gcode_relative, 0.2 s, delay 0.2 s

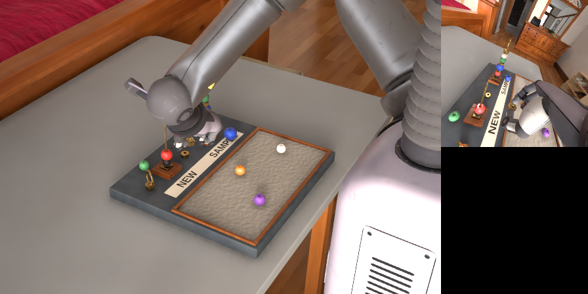R 483 -203 102, 36 -10 -93, -26 -97 0, 5, tips 15 25 90, 15 49 92, 6 37 55, -9 35 49. Base. Camera -45 527 713, 44 -70 -57, -84 -54 1

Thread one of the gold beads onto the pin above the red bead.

G91 G1 X7.6 Y0.1 Z8.0 A0.0 B0.0 C0.0 S0.0
